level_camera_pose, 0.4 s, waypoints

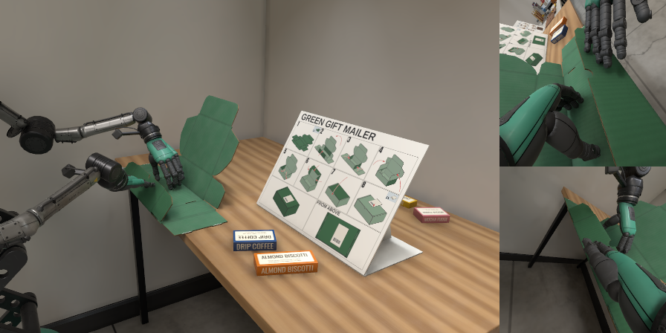R -339 479 1019, 1 98 18, 9 -18 98, 30, tips 55 104 74, 27 144 97, 5 153 102, -14 143 99, -42 124 83. L -272 469 1214, 10 99 7, -64 1 77, 79, tips 14 1 124, 20 -94 125, 4 -91 125, -13 -95 122, -28 -96 107. Base. Camera 1265, 0 32 95, 100 -1 0
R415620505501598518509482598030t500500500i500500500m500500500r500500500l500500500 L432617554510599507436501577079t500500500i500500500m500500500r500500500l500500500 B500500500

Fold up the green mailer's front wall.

R419626507501599514510486599030r495503497l502500500 L432621554509599506437501577065t501497500i501503501m500499500
